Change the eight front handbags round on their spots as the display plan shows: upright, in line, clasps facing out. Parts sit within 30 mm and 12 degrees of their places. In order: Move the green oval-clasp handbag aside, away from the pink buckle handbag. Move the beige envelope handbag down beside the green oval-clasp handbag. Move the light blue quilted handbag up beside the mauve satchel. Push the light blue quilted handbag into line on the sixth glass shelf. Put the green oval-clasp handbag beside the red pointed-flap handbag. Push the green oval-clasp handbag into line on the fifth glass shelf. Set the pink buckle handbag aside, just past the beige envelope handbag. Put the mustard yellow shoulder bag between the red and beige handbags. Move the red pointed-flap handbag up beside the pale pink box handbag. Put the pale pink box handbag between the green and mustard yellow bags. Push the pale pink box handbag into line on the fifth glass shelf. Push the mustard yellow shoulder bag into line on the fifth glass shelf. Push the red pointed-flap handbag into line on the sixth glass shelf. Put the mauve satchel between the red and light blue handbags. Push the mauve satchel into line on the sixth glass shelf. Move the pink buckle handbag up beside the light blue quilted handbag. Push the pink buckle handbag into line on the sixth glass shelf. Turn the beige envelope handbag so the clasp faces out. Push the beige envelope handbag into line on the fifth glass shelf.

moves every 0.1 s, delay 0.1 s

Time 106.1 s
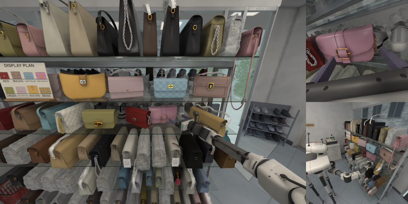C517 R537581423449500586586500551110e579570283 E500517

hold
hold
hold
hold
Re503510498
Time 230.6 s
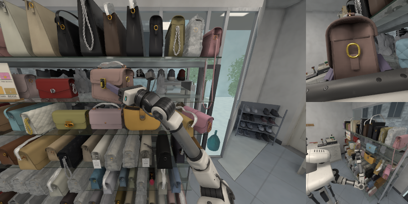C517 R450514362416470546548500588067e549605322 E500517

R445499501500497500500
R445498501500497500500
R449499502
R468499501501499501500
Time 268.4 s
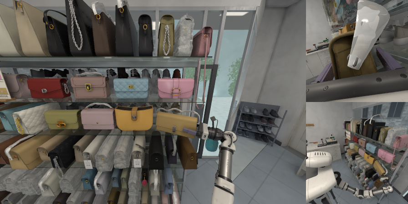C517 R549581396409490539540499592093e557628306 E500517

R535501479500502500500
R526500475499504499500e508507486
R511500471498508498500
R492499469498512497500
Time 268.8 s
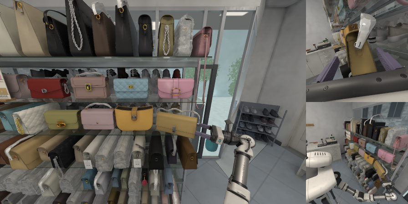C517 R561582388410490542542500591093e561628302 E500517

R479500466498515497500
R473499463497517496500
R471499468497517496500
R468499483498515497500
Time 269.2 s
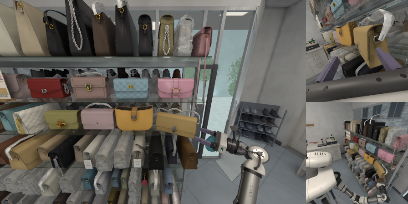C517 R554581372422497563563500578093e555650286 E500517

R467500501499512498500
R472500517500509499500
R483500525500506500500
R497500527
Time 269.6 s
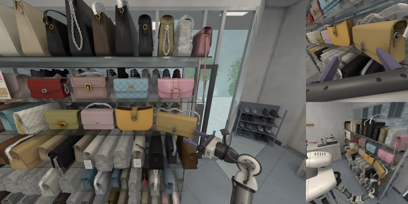C517 R542581372433500574574499567093e551655284 E500517

R508500526
R512500527
R510501528
R509501528
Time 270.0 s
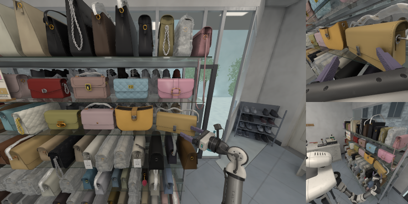C517 R544581385435500576576500565093e552650291 E500517

R508501527
R506501526
R504501524
R503500522
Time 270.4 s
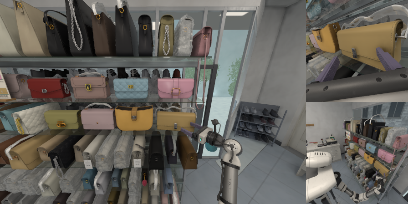C517 R547581396435500576576499565092e553645296 E500517

R506500512500500500518
R516501489e502501496
R524501467
R523499455
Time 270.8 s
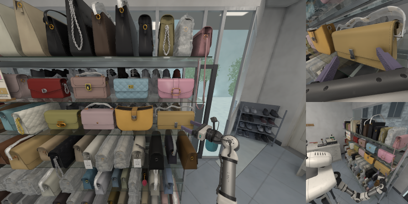C517 R551581396435500576576499565103e554644294 E500517

R518499453
R516500454
R517500454
R517500454
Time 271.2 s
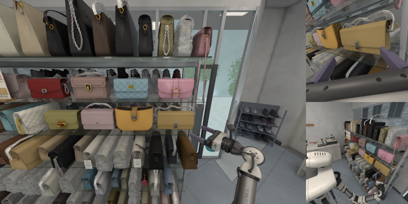C517 R559581379435500576576499565110e556648287 E500517

R516500453
R516500454
R514500461
R508499478
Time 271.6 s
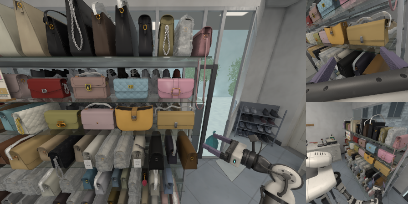C517 R566582360435500576576499565110e558651278 E500517

hold
hold
hold
hold
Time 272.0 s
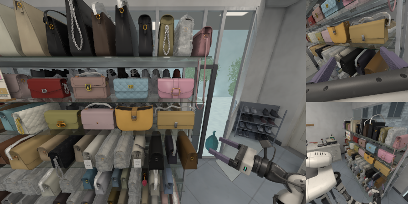C517 R568581354435500576576499565110e559651276 E500517

hold
hold
hold
hold
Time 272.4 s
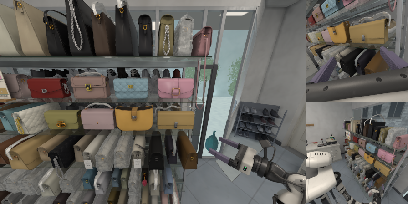C517 R568581355434500576576499566110e559651276 E500517

hold
hold
hold
hold
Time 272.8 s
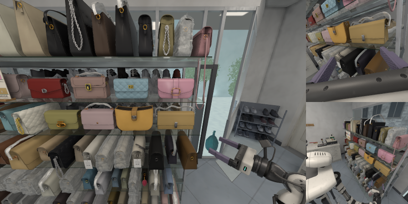C517 R568581355434500576576499566110e559651276 E500517

done
